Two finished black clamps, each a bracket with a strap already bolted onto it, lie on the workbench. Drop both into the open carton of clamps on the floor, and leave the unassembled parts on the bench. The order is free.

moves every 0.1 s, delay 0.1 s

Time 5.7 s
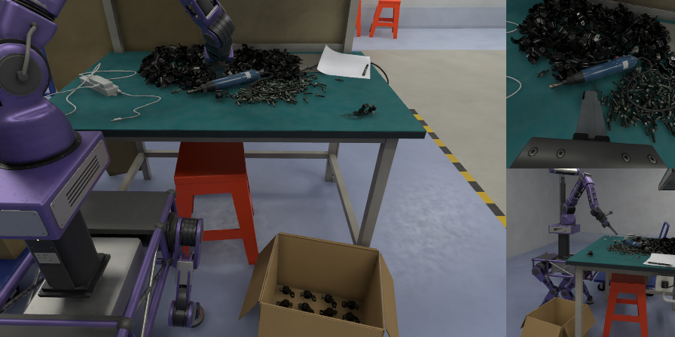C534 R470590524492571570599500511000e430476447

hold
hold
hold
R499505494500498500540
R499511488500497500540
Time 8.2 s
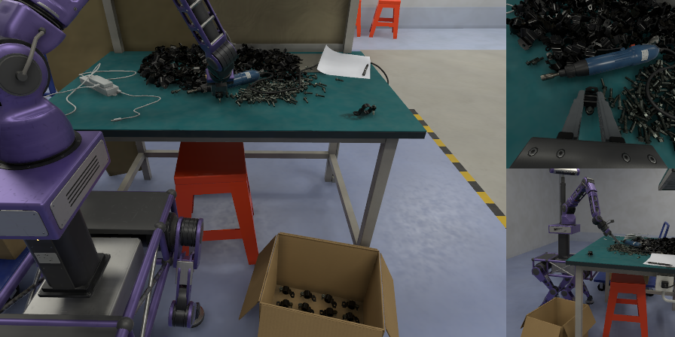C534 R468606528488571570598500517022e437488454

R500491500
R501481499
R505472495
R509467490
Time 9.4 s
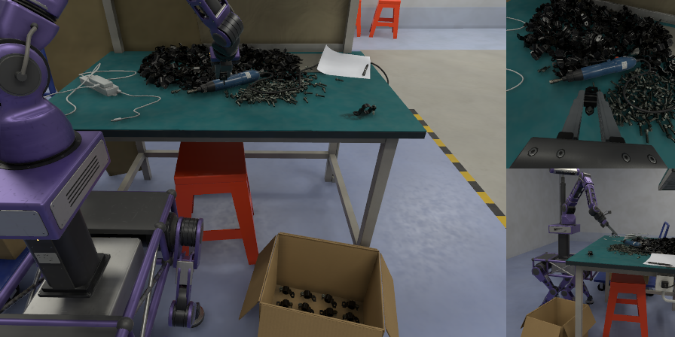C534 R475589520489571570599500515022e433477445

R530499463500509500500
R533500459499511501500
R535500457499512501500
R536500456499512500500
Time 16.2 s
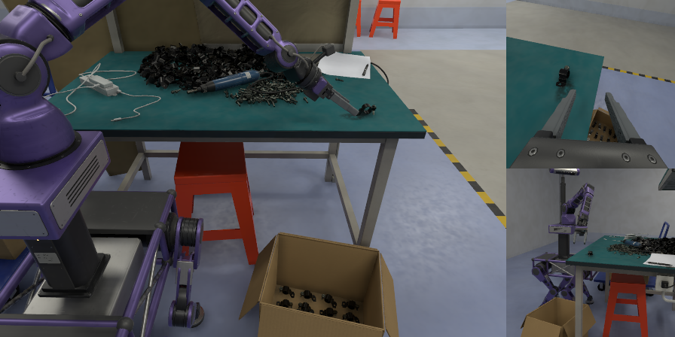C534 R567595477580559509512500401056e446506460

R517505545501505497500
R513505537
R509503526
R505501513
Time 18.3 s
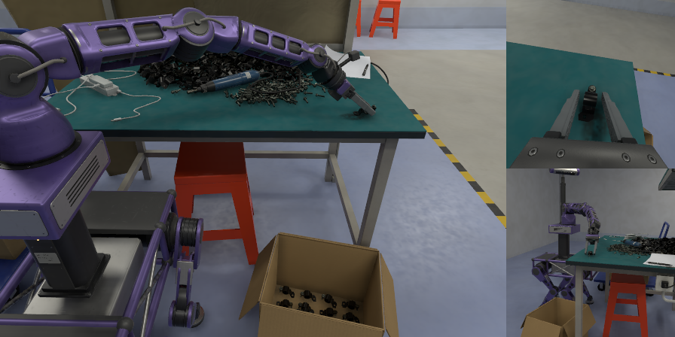C534 R587607494577563505507500400030e461542454

hold
R499499500
R499491500
R499481498
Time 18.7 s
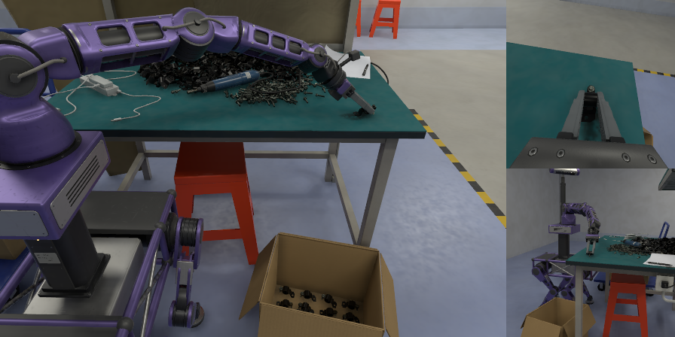C534 R586606494577563505507500400023e461540455

R498472493
R495468489
R493470486
R493477486
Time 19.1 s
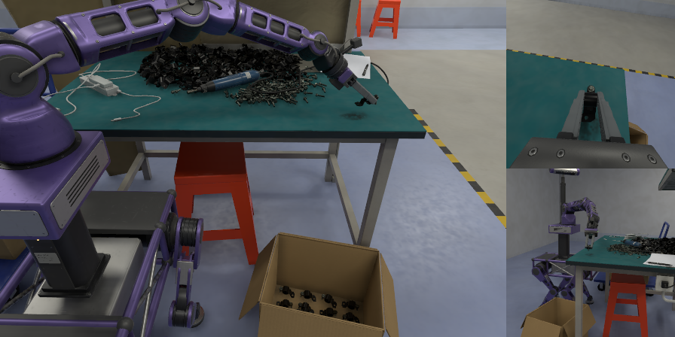C534 R585594490577563505507500400023e457524457

R496488490e494484502
R498496497
hold
hold
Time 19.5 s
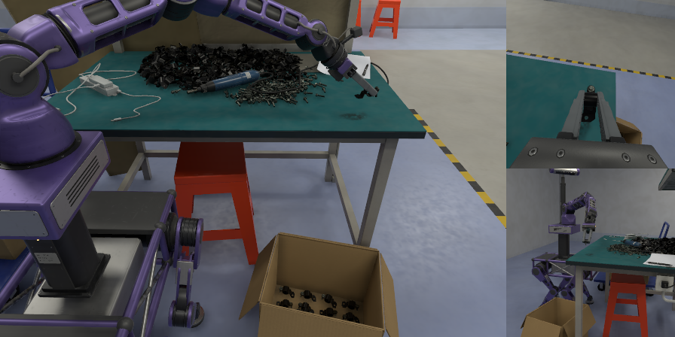C534 R583589487577563505507500400023e455520457

R493500486
R484500471500500501500
R477499461500501502500
R474502457
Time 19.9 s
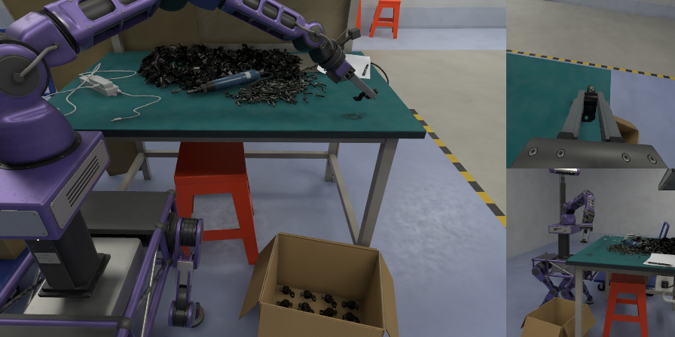C534 R579589479577564505507500400023e452508456

R472505455500501502500
R473508454500502503500
R474513455
R475519457499501502500
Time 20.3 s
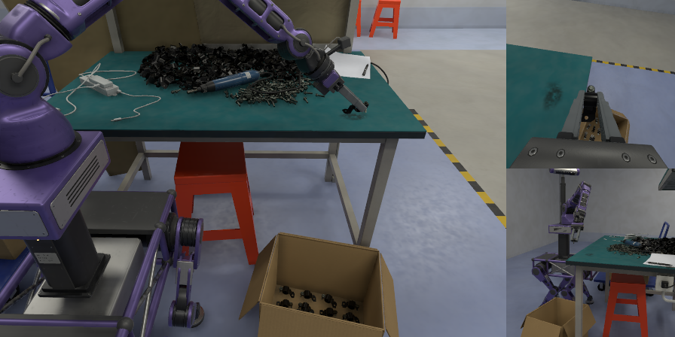C534 R567592459575566504505500400023e450495448

R476526460500501502500e504493489
R478530462500502502500e508501492
R480536467500502502500e512509494
R484542471499501502500
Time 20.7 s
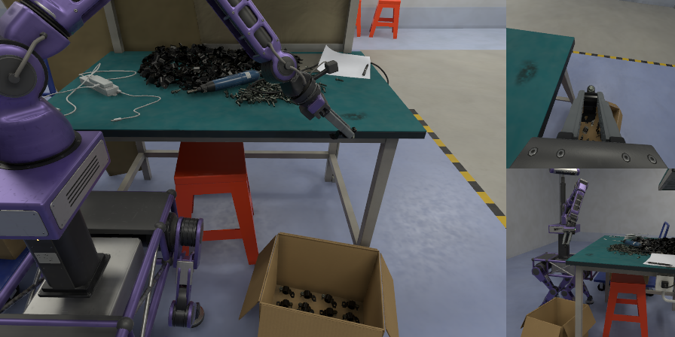C534 R556604442573568502503500400023e453494444

R487546477499501502500
R489549482500501502500
R492551487500501502500
R495552490500501502500e517539502
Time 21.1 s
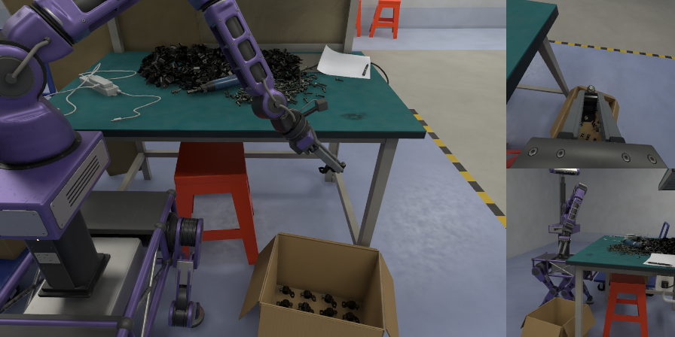C534 R551625432571570501501500400023e460508445

R496552494500501502500e515541502
R497552495500501502500e512544503
R498552498500501501500e509546503
R498553498500501501500e507549502
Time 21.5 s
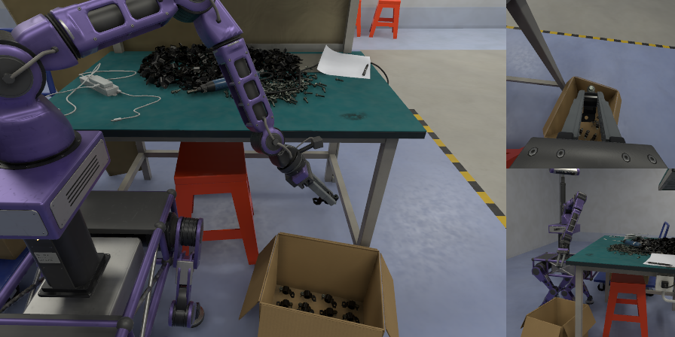C534 R549648430569572500500500400023e466527446

R498552497500501501500e505549500
R498552496
R498553497e501550494
R499552497
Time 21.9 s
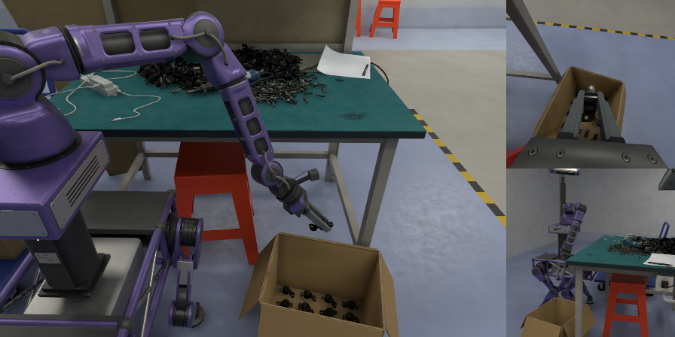C534 R548672429568573499499500400023e467550445

R499552497
R498552498500500500500
R498551498e489554485
R499548497e487552481
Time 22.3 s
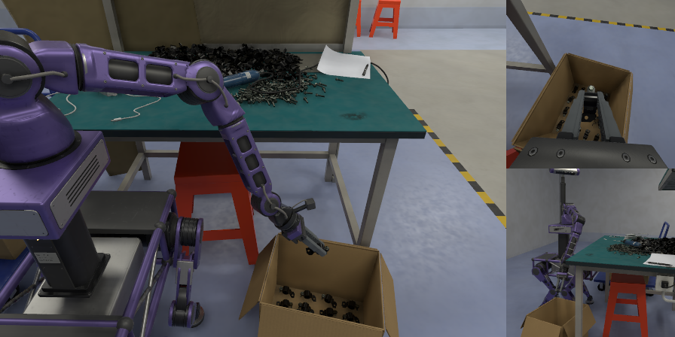C534 R548695428568573499498500400023e463574440

R499538497e486544483
R499527499500500500540e487533486
R500514500500500500540e493518491
R500504500500500500540
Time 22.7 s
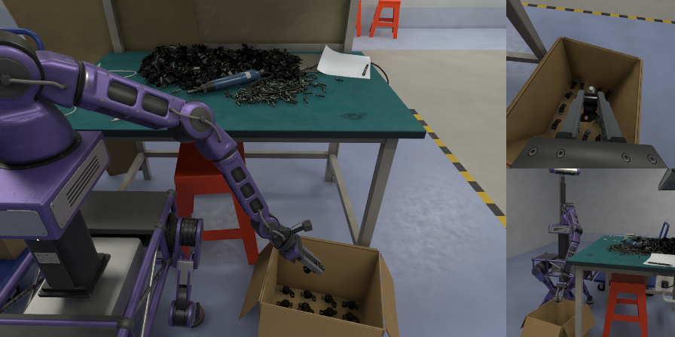C534 R547711427568573499498500400039e458589434

R500500500500500499533
R500500500
R500500500500500500500
hold
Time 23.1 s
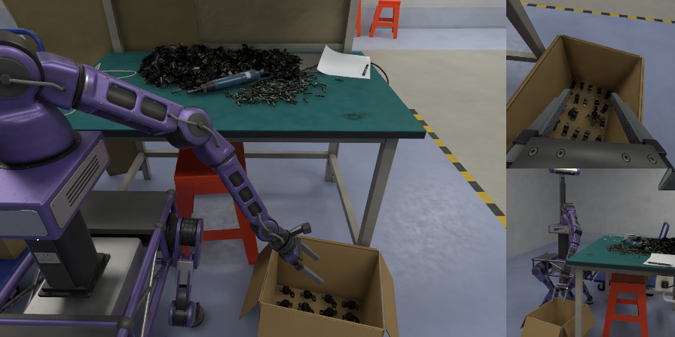C534 R547711427568573499498500400080e458589434

hold
R498488499
R495474499
R493464500
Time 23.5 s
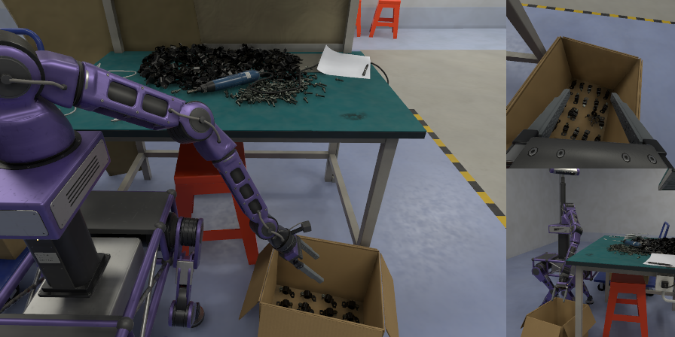C534 R546705427569573499498500400080e461582438

R492461499e514452517
R492457499
R491457498
R492459499
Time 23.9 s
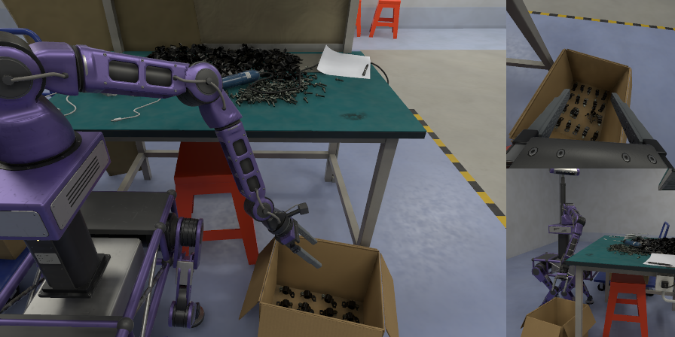C534 R542687426569573499498500400080e465561445

R493464498e503461507
R495472498e503468502
R496481499
R498490500
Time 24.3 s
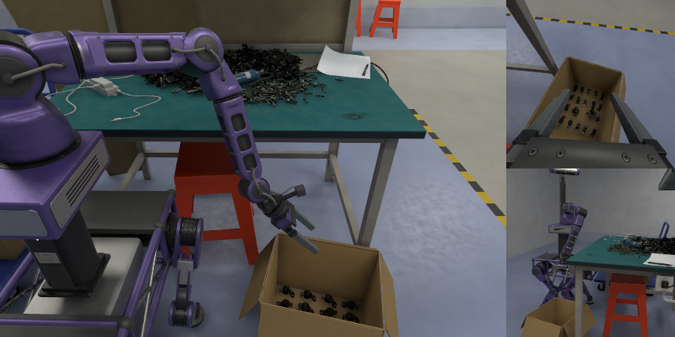C534 R540674425568573499498500400080e466547447

hold
hold
hold
hold
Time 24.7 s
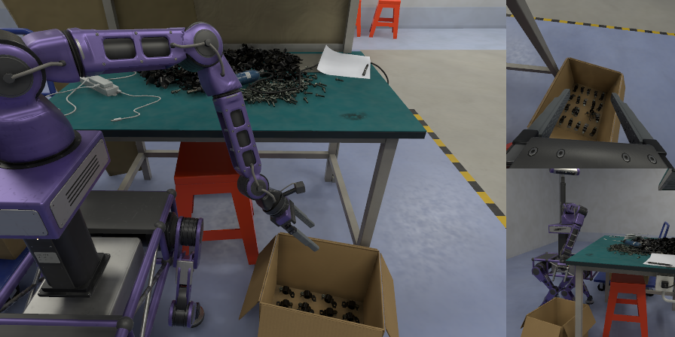C534 R540673426568573499498500400080e466547447

hold
hold
hold
hold
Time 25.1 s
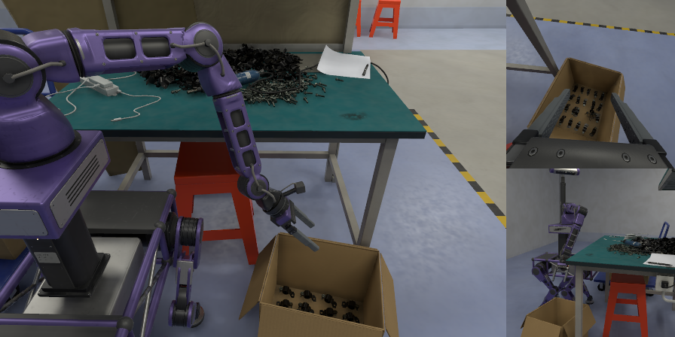C534 R540673425568573499498500400080e466547447

hold
hold
hold
hold
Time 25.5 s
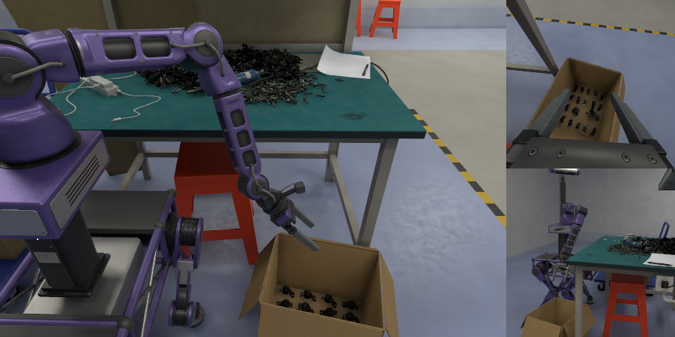C534 R540673425568573499498500400080e466547447

done
